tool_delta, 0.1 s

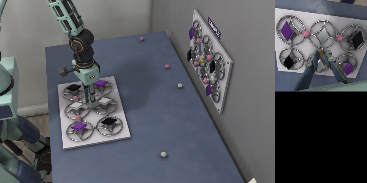R -198 955 1004, 0 100 0, -57 0 82, 20. Base. Camera 1010, -1 67 74, 100 1 0

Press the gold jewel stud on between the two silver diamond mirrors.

R500500500500500500497 B500500500
